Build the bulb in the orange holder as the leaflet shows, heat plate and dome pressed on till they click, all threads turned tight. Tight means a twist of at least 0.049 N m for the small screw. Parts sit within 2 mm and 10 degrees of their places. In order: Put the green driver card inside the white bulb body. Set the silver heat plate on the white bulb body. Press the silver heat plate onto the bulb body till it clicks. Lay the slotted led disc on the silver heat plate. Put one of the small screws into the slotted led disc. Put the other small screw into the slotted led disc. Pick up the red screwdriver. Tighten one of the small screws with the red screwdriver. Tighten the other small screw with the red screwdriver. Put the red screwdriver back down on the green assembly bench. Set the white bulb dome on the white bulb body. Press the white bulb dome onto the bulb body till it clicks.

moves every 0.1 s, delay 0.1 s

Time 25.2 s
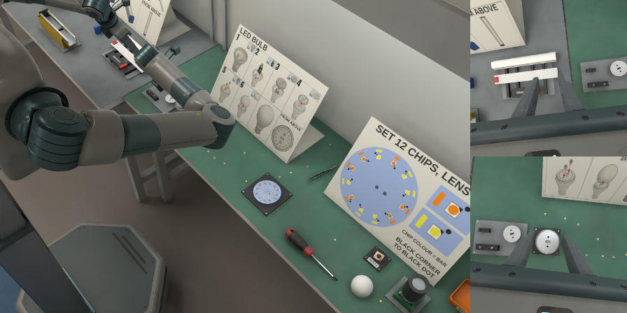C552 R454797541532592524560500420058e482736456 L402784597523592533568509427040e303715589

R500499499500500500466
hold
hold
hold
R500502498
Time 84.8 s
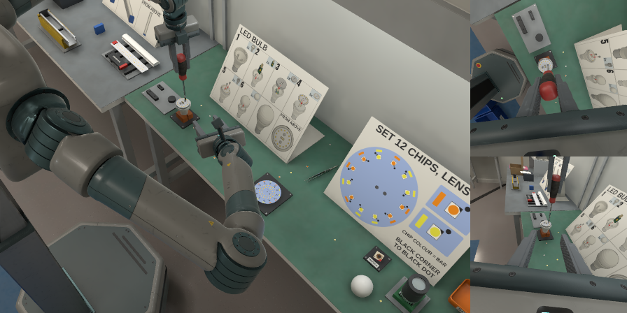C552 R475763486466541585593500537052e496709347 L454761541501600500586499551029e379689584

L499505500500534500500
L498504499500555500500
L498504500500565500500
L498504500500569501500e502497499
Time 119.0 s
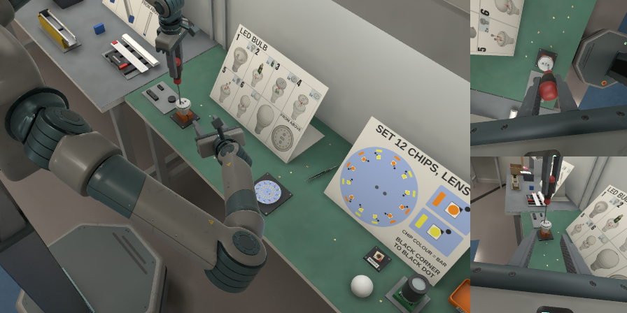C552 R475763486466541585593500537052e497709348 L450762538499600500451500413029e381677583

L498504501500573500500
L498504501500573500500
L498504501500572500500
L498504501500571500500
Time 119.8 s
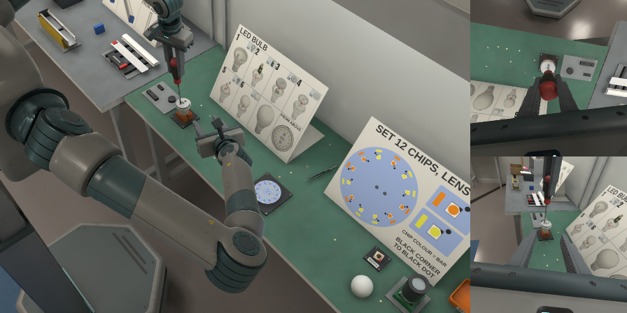C552 R475763486466541585593500537052e497709348 L450762538500600501420500560029e380677583

L498496501
L498494500
L498495500500502499500
hold
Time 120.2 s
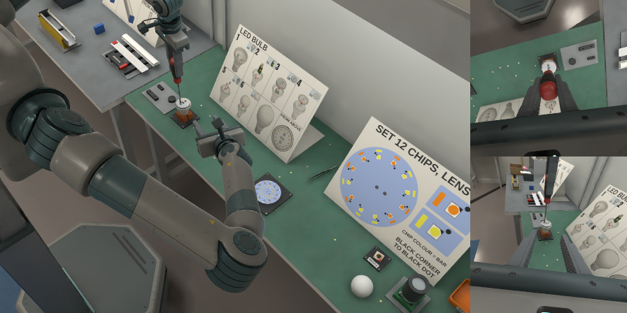C552 R475763486466541585593500537052e497709348 L450761538500600501443500582029e380676583

hold
hold
L499499500500477500500
L499499500500454500500
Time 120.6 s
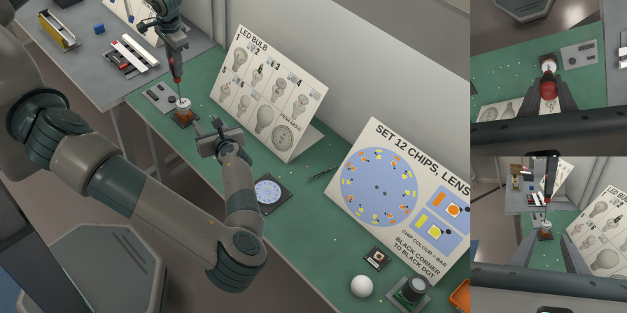C552 R475763486466541585593500537052e497709348 L450761538501600501442500581029e379676584

L499499499500437500500
L499499500500431500500e503497498
L499499500500429500500
L499498500500429500500
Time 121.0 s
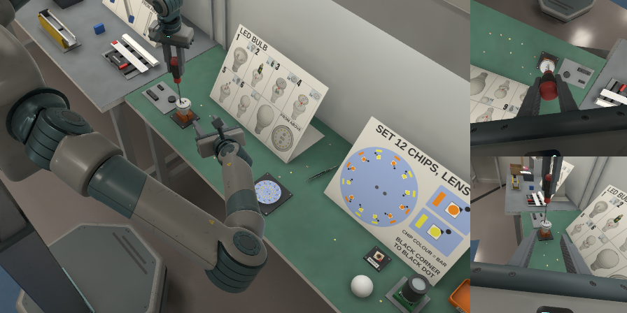C552 R475763486466541585593500537052e497709348 L450761538500600501402500521029e380676583

L498498500500429500500
L498499500500429500500
L498499500500428500500
L498499500500428500500e500498500
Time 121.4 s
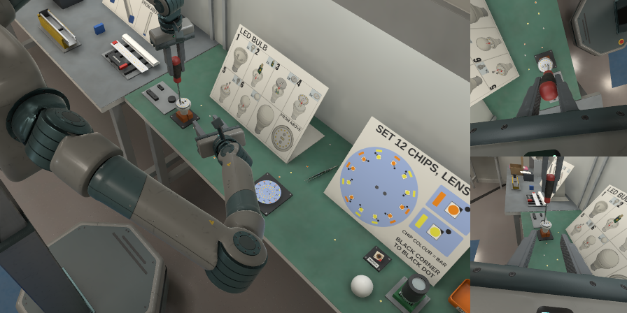C552 R475763486466541585593500537052e497709348 L450761538499600500420499440029e380676583

L499499500501428500500
L499499500501429500500
L499499500500429499500
L499499500500429499500
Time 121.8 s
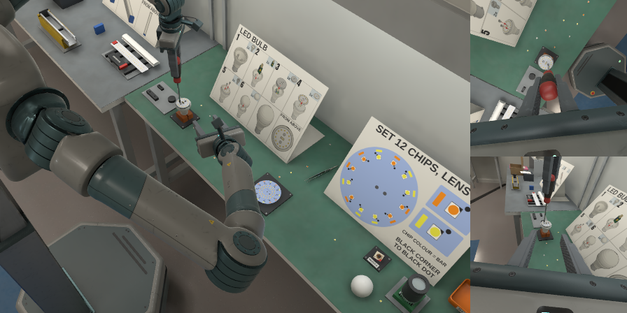C552 R475763486466541585593500537052e497709348 L450761538498600500494500400029e381675583

L498499500500429500500e500498500
L498499500500430500500
L499499500500431500500
L499499500500432500500
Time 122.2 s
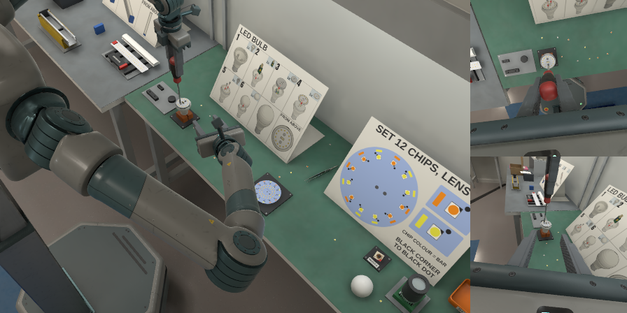C552 R475763486466541585593500537052e497709348 L450761538500600499571500430029e380674583

L498499500500432500500e501497499
L498499500500432500500
L498499500500432500500
L498499500500432500500
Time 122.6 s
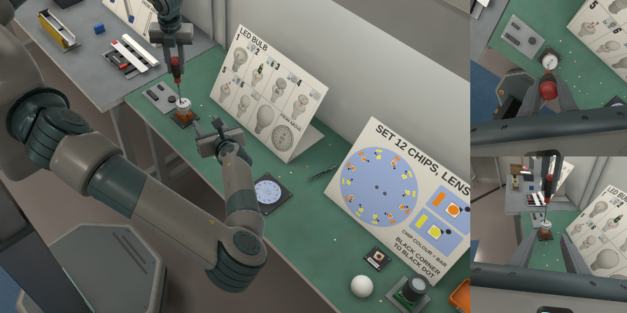C552 R475763486466541585593500537052e497709348 L450761538501600499600499505029e380674583

L498501500500444500500
L498506500500466500500
L498508500500498500500e504504498
L499506500500530500500e504504498
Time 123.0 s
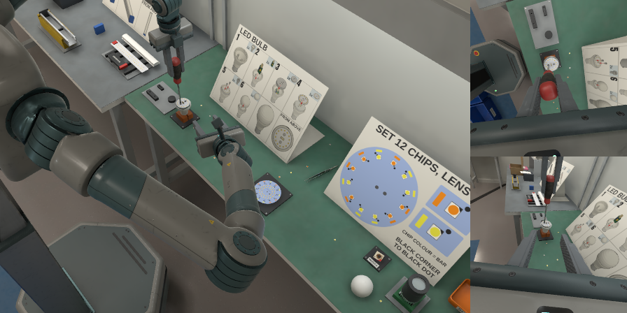C552 R475763486466541585593500537052e497709348 L450762538501600499581500559029e379674584

L499504501500553500500e502502499
L499504501500564500500
L499504501500568500500
L499504500500568499500
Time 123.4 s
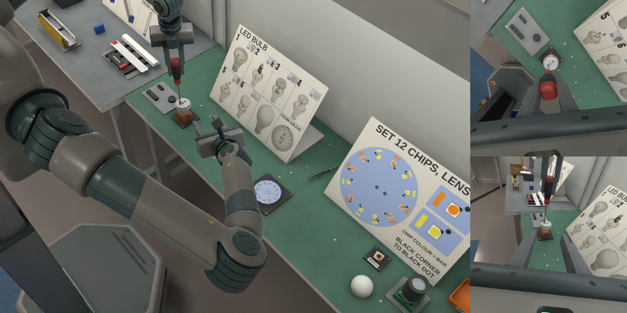C552 R475763486466541585593500537052e497709348 L450762538500600499600500504029e380674583

L498504500500569499500
L498504500500569499500
L498504501500569500500e502502499
L499504501500568500500
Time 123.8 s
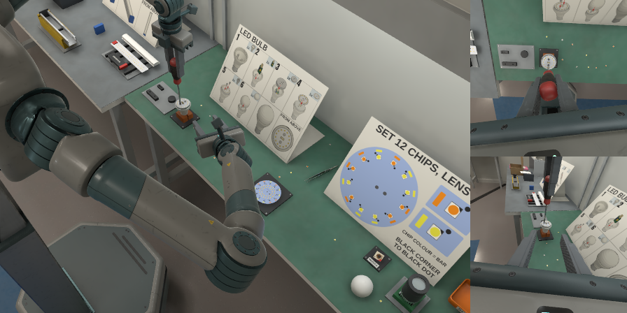C552 R475763486466541585593500537052e497709348 L450762538499600499571500430029e380675583

L499504501500568500500
L498504501500569500500
L498504501500569499500
L498504501500569499500e502503499
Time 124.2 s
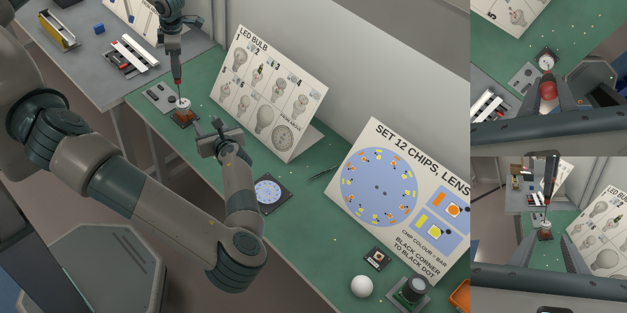C552 R475763486466541585593500537052e497709348 L450762538499600500498500400029e381675583

L498504501500569500500
L498504501500569500500
L498504501500569500500
L498504501500569500500
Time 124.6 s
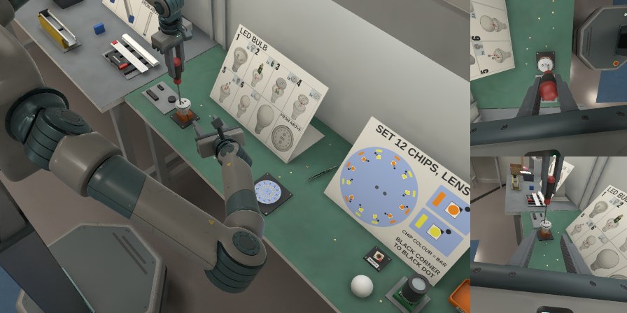C552 R475763486466541585593500537052e497709348 L450762538499600500426499433029e381676583

L498504501500556500500e502503499
L499504501500535500500e502502499
Le502502499
hold
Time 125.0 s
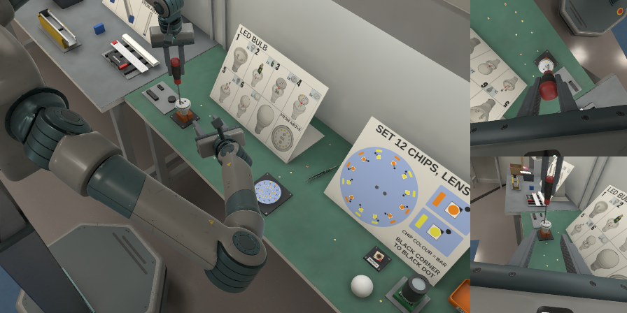C552 R475763486466541585593500537052e497709348 L450762538499600500401499485029e381676583

hold
hold
L498504500501495499500
L498503500501490499500
L498501501500490499500
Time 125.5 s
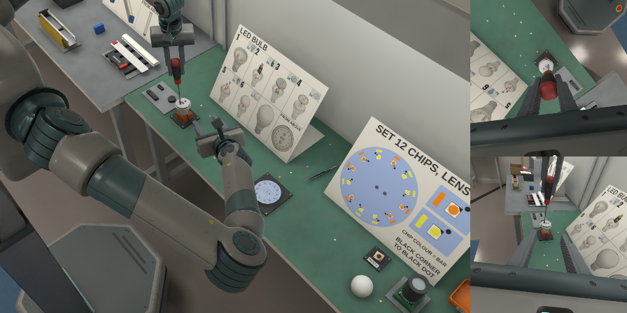C552 R475763486466541585593500537052e497709348 L450762538499600501401499486029e381676583

L499499501
L499496501500498500500
L498494500
L498491500
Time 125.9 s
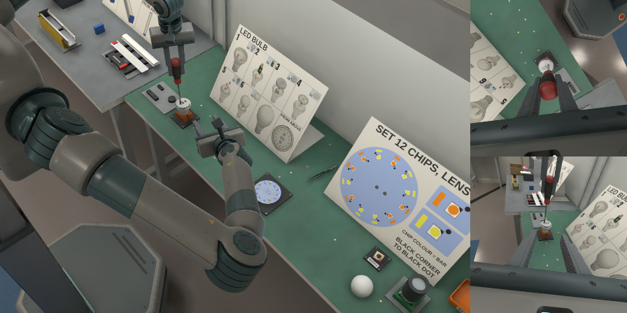C552 R475763486466541585593500537052e497709348 L450762538499600501403500477029e381676583

L498491499
L499493500
hold
hold
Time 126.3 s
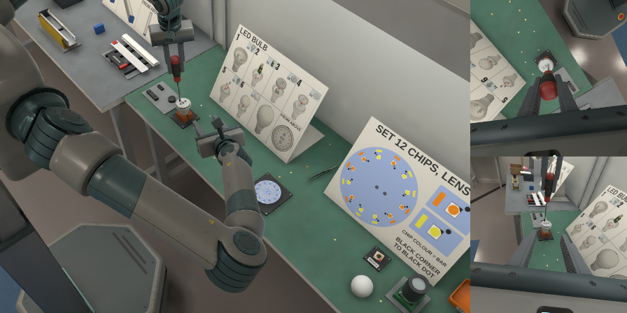C552 R475763486466541585593500537052e496708348 L450759538499600501403500477029e380674583

hold
hold
L499493498500498500500
L500488496500495500500
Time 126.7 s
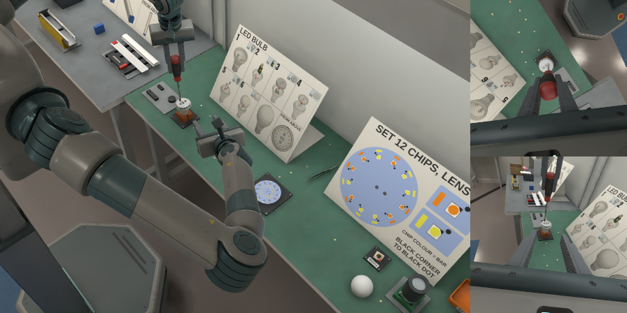C552 R475763486466541585593500537052e496708348 L450759538499600501403500477029e380674583

L503489491500488499500
L505494486500481499500
L509497480500474499500e518496488
L511498475500467500500
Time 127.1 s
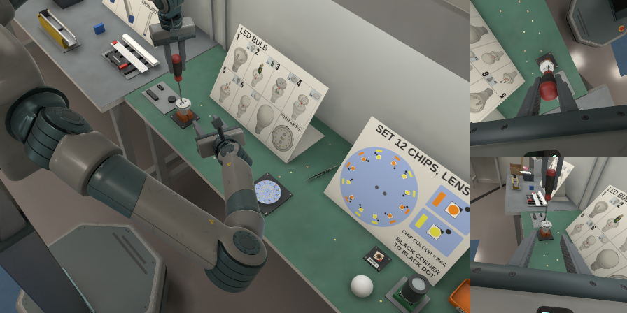C552 R475763486466541585593500537052e496709348 L451756535500600501408500462029e382673582

L514498470500460500500
L516498466500455499500
L517497463500452499500
L517497462500450499500
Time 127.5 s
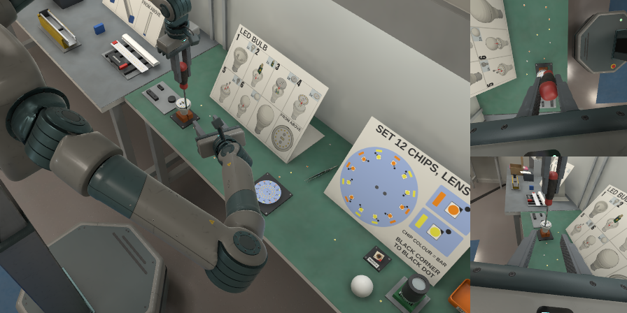C552 R475763486466541585593500537052e497709348 L457756524499600501436500423029e391671576

L517497463500450499500
L517498464500451499500e528496473
L516498467500455498500
L514498471500460499500
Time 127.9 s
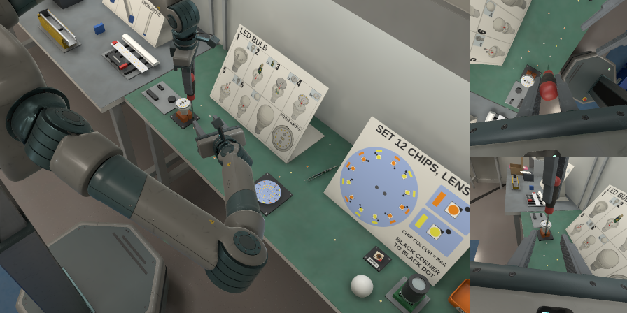C552 R475763486466541585593500537052e497709348 L464755511499600501490501400029e401670567

L510498476500467499500
L508498481500473499500
L505498486500481499500
L504498490500487499500
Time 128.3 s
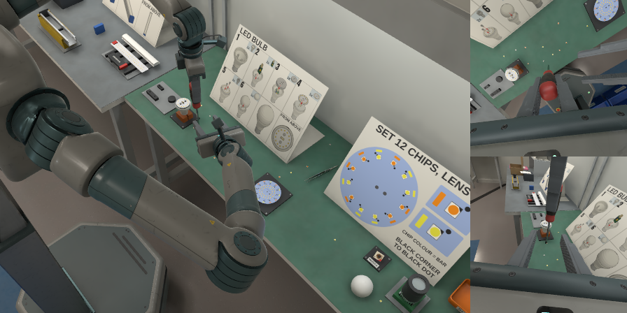C552 R475763486466541585593500537052e497709348 L468755503500600501529501404029e407669560

L502498494500493500500
L500499498
L499499500500499500500
L498499500
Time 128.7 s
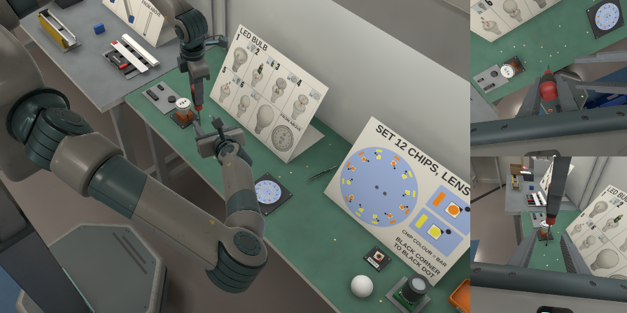C552 R475763486466541585593500537052e497709348 L469755501500600501538501407029e409669558

hold
R498499502
R495499509
R492499519
R488498531
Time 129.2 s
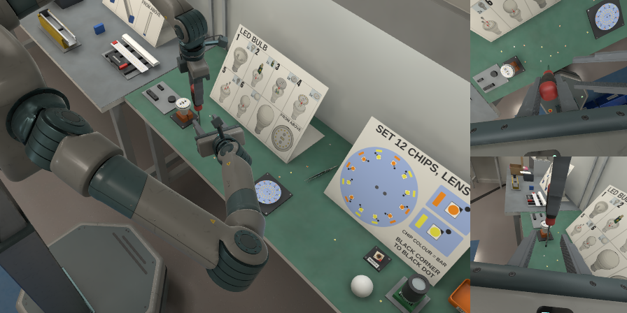C552 R474763487466540585593500537052e497709349 L469755501500600501538501407029e409669558

R485498538500500499500
R485498536
R487498529501500499500
R492499517
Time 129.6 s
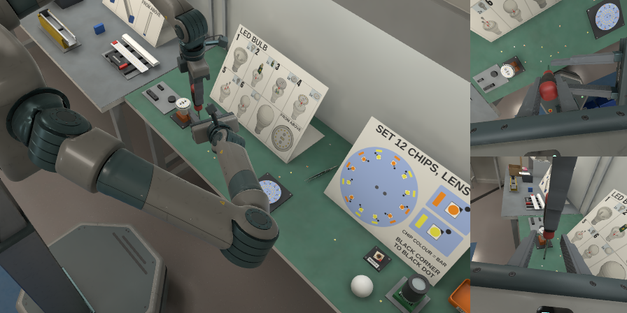C552 R470763499466540585593500537052e503709360 L469755501500600501538501407029e409669558

hold
hold
hold
R497498501
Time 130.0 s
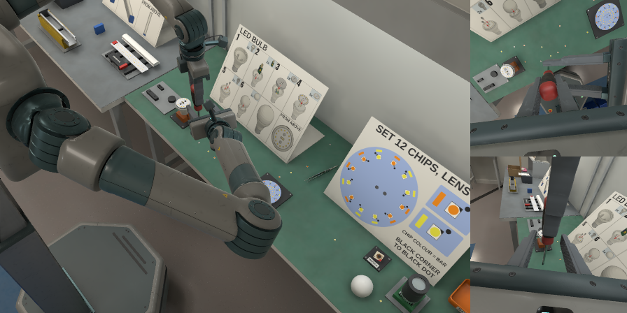C552 R469763502466540585593499537052e505709365 L469755501500600501538501407029e409669558

R497498501500500500460
R497498501500500500460
R498499500500500500460
R498499500
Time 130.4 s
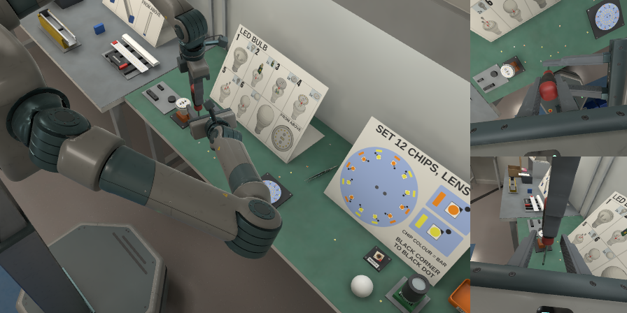C552 R469763502466540585593499537052e505709365 L469755501500600501538501407029e409669558

hold
hold
R498499501500500500473
hold
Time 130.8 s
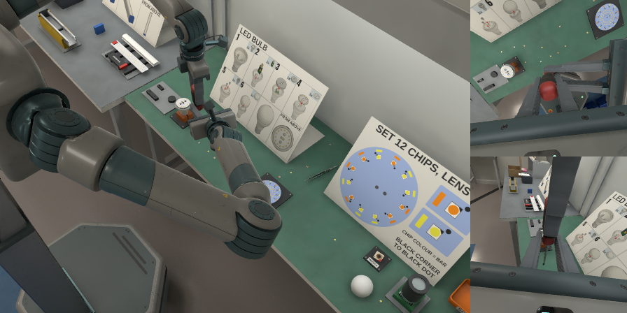C552 R469763502466540585593499537027e505709365 L469755501500600501538501407029e409669558

hold
hold
L498499499500500500527
hold
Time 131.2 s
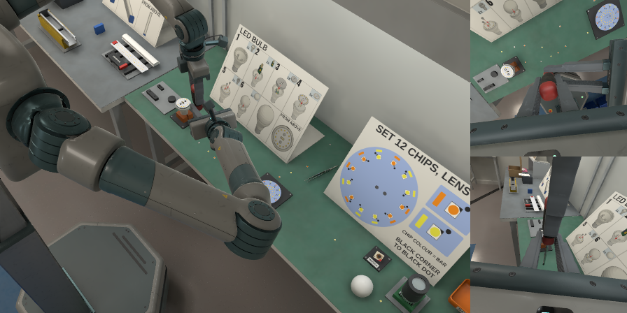C552 R469763502466540585593499537027e505709365 L469755501500600501538501407029e409669558

L498499500
hold
L498497501
R497498500 L498488500
L498476500
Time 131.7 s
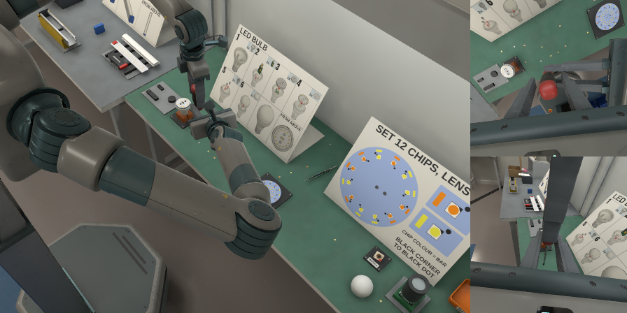C552 R469763502466540585593500537027e505709365 L469755501500600501538501407056e409669558

L499460500
L498450500
L498452500
L498462500
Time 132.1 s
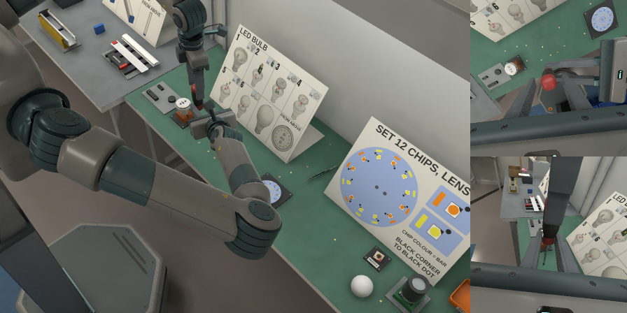C552 R469763502466540585593500537027e505709365 L469744501500600501538501407056e408662558

L498477500
R499499500499501499500
R505501492497500497500
R513502483493500495500
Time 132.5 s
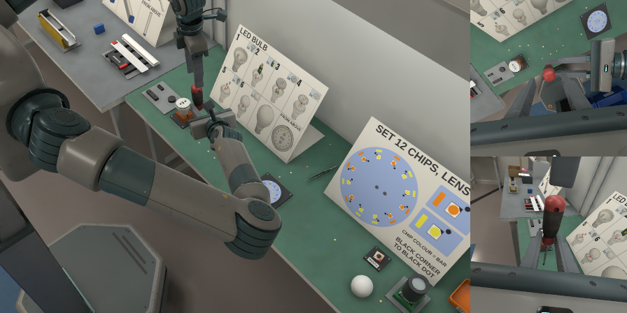C552 R469763502466540585593499537027e505709365 L469734501500600501538501407056e406656558

R524505469489499493500
R532507458485498490500
R539508451483498489500e493473473
R541508448482498488500
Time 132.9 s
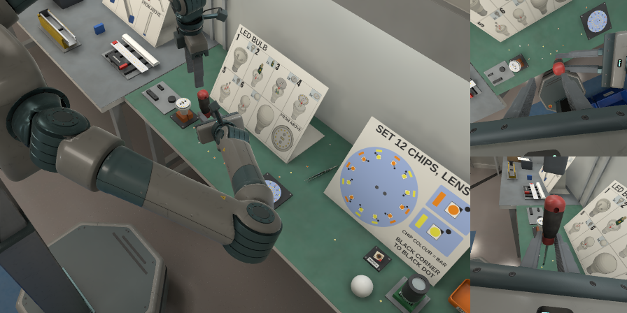C552 R477765493469552580592496538027e504703359 L469734501500600501538501407056e407656558

R543509447481498488500
R543509447481498488500
R544508447481497488500
R544508447481497488500
